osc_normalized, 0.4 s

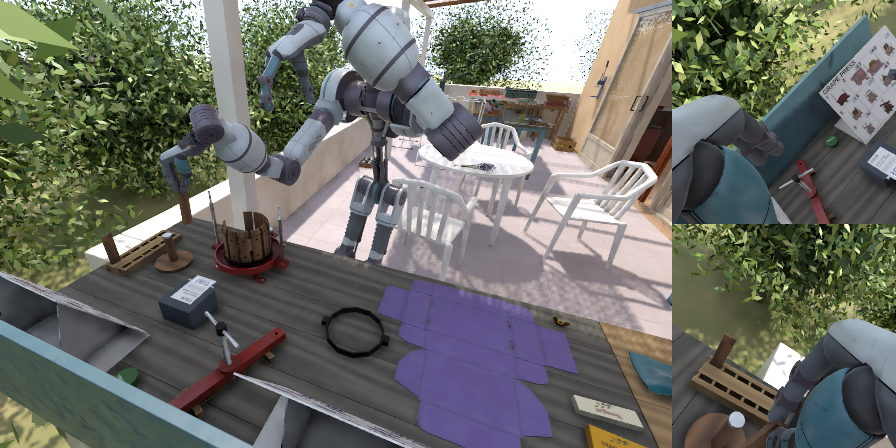R 851 -178 331, 4 -6 -100, 37 -93 7, 3, tips 22 45 153, 30 68 154, 6 67 154. L 694 201 634, 0 0 -100, -100 0 0, 119, tips 21 14 152, 30 -130 154, 6 -130 154. Base. Camera 1220 819 743, -66 -57 -49, -66 75 4

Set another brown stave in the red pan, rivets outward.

[-0.506, 0.206, 0.090, -0.001, -0.003, -0.024, 0.99, 0.000, 0.000, 0.000, 0.000, 0.000, 0.000, 0.000, 0.000, 0.000, 0.000, 0.000, 0.000, 0.000, 0.000, 0.000, -1.00, 0.000, 0.000, 0.000, 0.000, 0.000, 0.000, 0.000, 0.000, 0.000, 0.000, 0.000, 0.000]
